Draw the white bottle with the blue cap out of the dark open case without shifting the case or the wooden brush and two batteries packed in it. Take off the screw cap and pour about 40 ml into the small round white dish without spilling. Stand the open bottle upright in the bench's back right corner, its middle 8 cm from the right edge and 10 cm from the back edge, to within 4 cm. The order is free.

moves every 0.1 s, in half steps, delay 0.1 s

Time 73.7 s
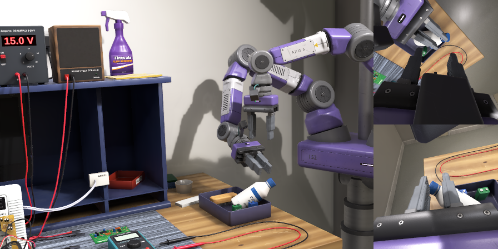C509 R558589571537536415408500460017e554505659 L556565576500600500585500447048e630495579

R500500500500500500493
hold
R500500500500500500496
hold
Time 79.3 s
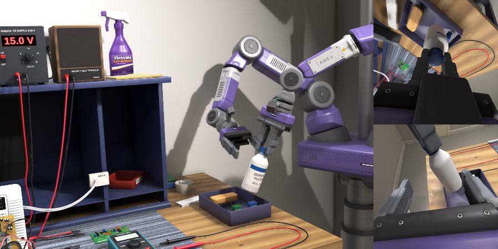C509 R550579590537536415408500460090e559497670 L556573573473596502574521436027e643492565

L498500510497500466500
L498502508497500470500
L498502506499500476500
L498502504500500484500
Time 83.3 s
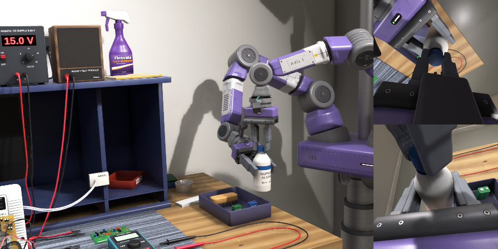C509 R558589571535536414407500463056e554506660 L556574575499600500594500467027e629499574

R498500498500514500500 L500498502502398498500
R498500498500512502500 L500498502502396498500
R498500498500510502500 L500498502500394500500
R500500498500512502500 L500498502500394500500
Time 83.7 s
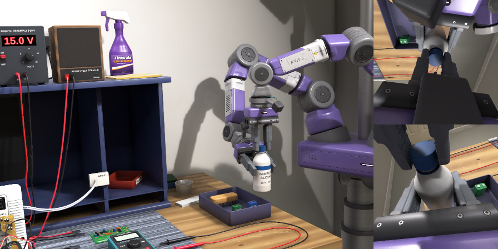C509 R557589571526536410404501472056e554505662 L556573575500600500591500542027e629497578

R500500498500512502500 L500498502502394500500
R500500500500512502500 L500498502502394500500
R500500498498512502500 L500498500502394500500
R500500498498512502500 L500498500500394500500
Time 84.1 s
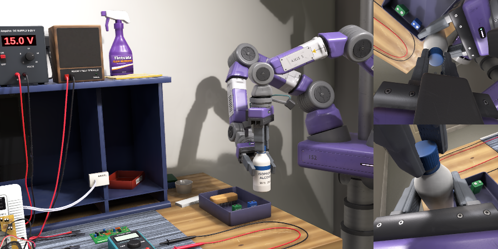C509 R557589571517536408402501482056e554504663 L556573576499600500532500595027e628495583

R500500498500512502500 L498498500500396498500
R498500500500510502500 L498498500500396500500
R500500500500510504500 L498498500500394500500
R500500500500512502500 L500498500500394500500
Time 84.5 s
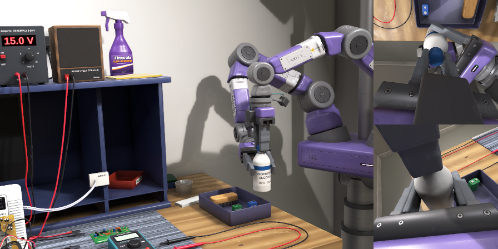C509 R556589570509536407400501490056e555504663 L556573576500600500454500589027e627494588

R500500500500512502500 L500498498500394500500
R498500500500512502500 L500498498500394500500
R498500500500512502500 L500498498500394500500
R498500500500512502500 L500498500500394500500
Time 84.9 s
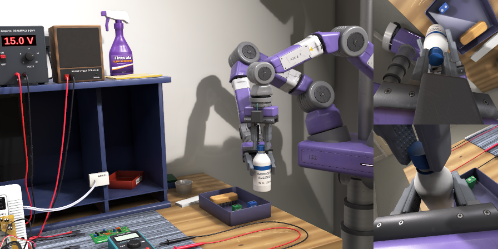C509 R556589570499536407400501501056e555503662 L556573576500600500402500519027e626493593

R498500500498512502500 L500498500500394500500
R498500500498512502500 L500498500500394498500
R498500500500512502500 L500498500500396498500
R498500500500512500500 L500498500500396500500
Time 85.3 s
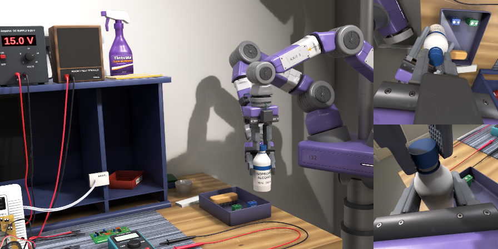C509 R555589570491536407400500509056e556502660 L556573576500600500413500450027e624494598

R498498500500512500500 L502500500498398500500
R498500500500512500500 L500500500500406500500
R498500500500508500500 L500500500500430500500
R498500500500504500500 L500498498500456500500
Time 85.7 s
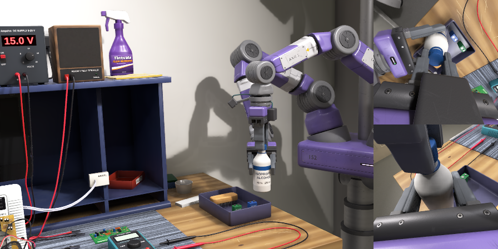C509 R555589571483536408402500518056e556502658 L556572576500600500468500405027e623495603

L500490500500478500500
L500480502
L500470500
L502470500
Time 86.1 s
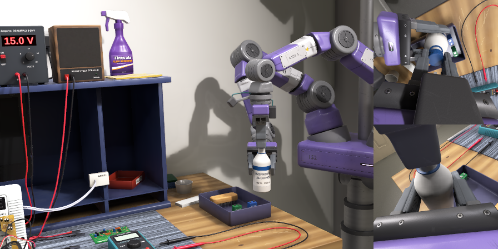C509 R555589571482536408402500519056e557502658 L556568576500600500482500402027e624494603

L500482500
L500494500
hold
hold
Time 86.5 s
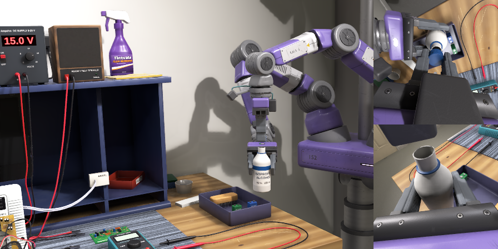C509 R555589571482536408402500519056e557502658 L556566576500600500482500402027e624493603

L500500500500528500500
L500500500500560500500
R496498506502502500500 L500500500500584500500
R488498514506504500500 L500500500500600500500
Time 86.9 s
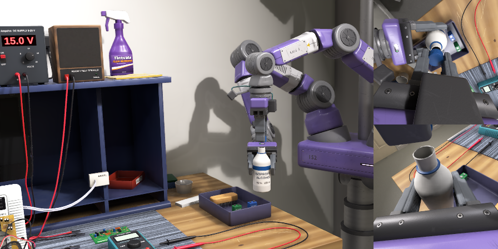C509 R554589571482536409402500520056e557501658 L556566576500600500445500416027e625493601

R479500529512506500500 L500500500500606500500
R469500541516508498500 L500500500500604500500
R460500551518510497500 L500498500500594500500
R454500557522510497500e523464539 L502500500500578500500
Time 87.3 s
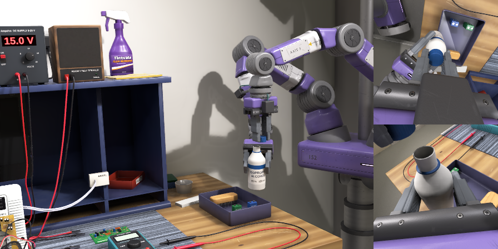C509 R548589579477546414403499525056e561495663 L556566576500600500402500478027e626492596

R452498560524510497500 L506502504500548500500
R452498562524512497500 L510504508500524500500
R454498559522512499500 L516516510500520500500
R454498559522512499500 L518532509500524498500
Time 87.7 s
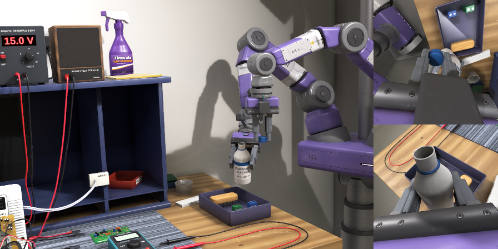C509 R539589591472560425405496532056e567488670 L557567577500600500400500503027e628490595

R454498561524512497500 L514546508500530498500
R454498561524512497500 L508554506500536500500
R454500561524512497500 L504560504500536502500
R454500561524512497500 L502560502502536500500
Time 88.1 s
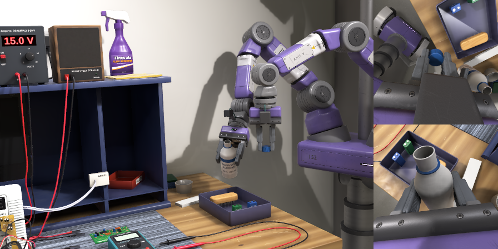C509 R527589606467574441409491540056e571483674 L560579578500600500405500531027e628491593

R454502561522512497500 L502560500500538500500
R454502561522512497500 L500560500500538500500
R454506561524510497500 L500560500500536500500
R454508561524510497500 L500560498500536500500
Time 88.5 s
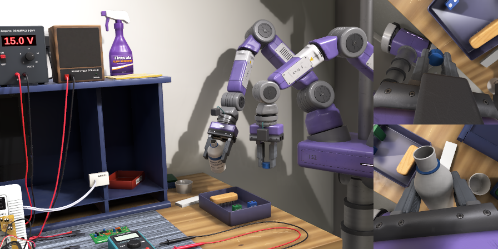C509 R518589618464582456412486545056e573482676 L560591578500600500416500554027e624496590

R456514561524512499500 L500560500500538500500
R456516561524512499500 L500560500500538500500
R458520559522512497500e487510474 L500560500500536502500
R458524559522512497500e483514471 L500560500500534502500
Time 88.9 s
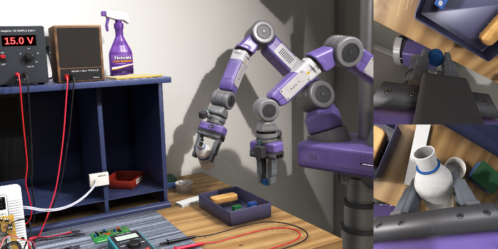C509 R509593632463589475416479550056e571484673 L560604578500600500435500576027e620503587

R462526553522510499500e481518471 L500556500500522500500
R465526547520510499500e479520473 L500552498
R473524537516508500500 L500540500
R481520529512506500500 L500526500
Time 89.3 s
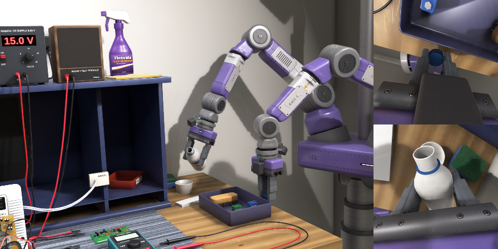C509 R500600644463592493420472552056e566488667 L560617578500600500445500584027e617510585

R489514520510504500500 L502520500
R492508512 L502518500
R496502504502502500500 L500514498
L498508498500500500516
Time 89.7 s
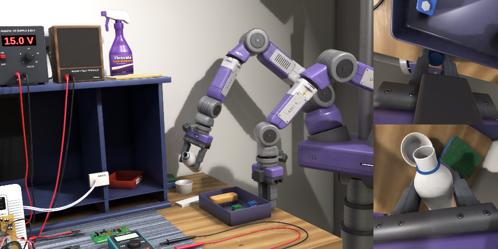C509 R498602647463593498421469553056e565490665 L560621578500600500445500584027e616513585

L500504500
hold
hold
hold
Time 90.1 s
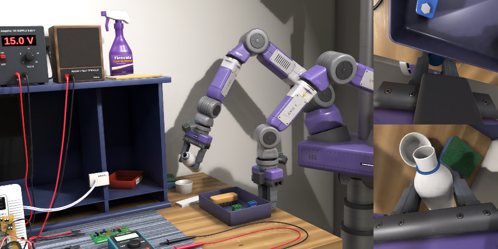C509 R498602647463593498421469553056e565490665 L560622578500600500445500584038e616513585

hold
L500498500
L500490500500502502500
L498478500498504506500
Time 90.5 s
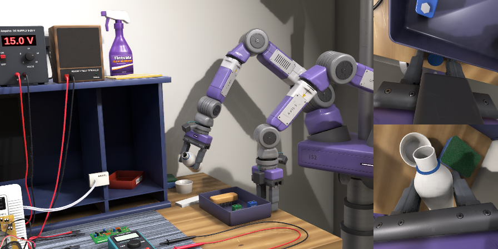C509 R498602647463593498421469553056e565490665 L560622578500600500445500584043e616512585

L498458500496506510500
L496440500496508514500
L492424500495510518500
L488414502495512520500
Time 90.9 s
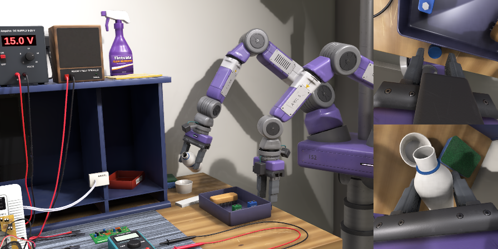C509 R498602647463593498421470553056e565490665 L560611578491600497450497586043e622501586

L482412509495512522500
L474414515495512522500
L465418519493512522500
R500500500 L459424523493512520500
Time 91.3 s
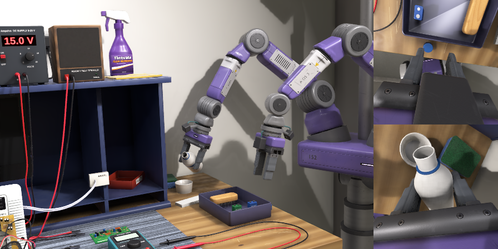C509 R498602647463593498421469553056e565490665 L555592580474596495459494591043e631489589

L459434523495512518500
L461444523496510516500
L471462517496506512500
L482480513498504508500
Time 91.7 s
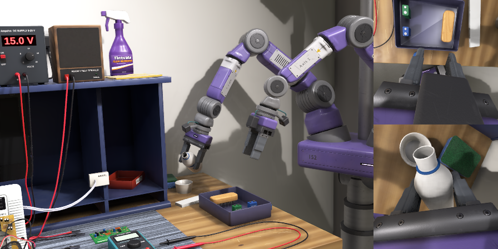C509 R498602647463593498421469553056e565490665 L546577586460591493468493594043e634485592

L492490504
hold
hold
hold
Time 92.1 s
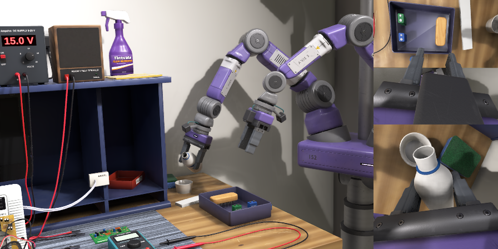C509 R498602647463593498421469553056e565490665 L545576586458591494469492595043e634485592

R502512506514500494500
R502526510526500489500
R502532510530500489500
R502532512528500489500
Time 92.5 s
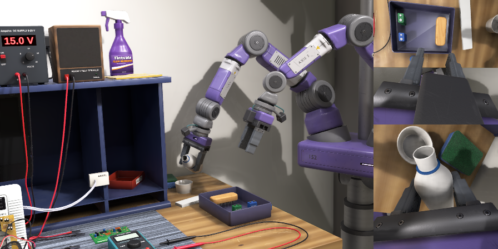C509 R498606648468594509419467549056e562494659 L545576586458591494469492595043e634485592

R502530512526500489500
R500528510524500489500 L500500502
R502522508522500491500
R504514510520500493500
